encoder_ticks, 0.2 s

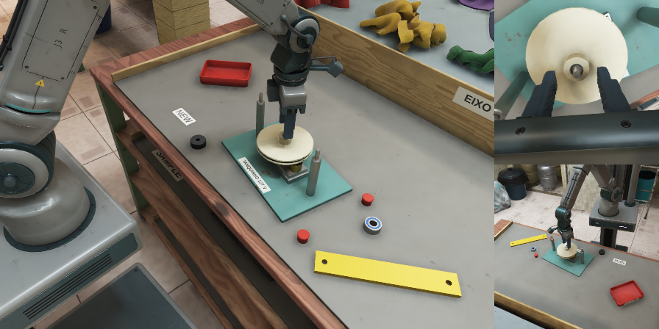R joints 27 29 9 102 -5 49 23, 538 -175 136, 1 0 -100, -63 -78 -1, 44. Torso joints 494. Base. Camera 15 -579 661, 50 51 -70, 71 -70 0
2354,2383,2147,3206,1986,2602,2313,44,494,0,0,2048

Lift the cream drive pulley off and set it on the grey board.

2352,2400,2144,3214,1983,2578,2314,44,494,0,0,2048
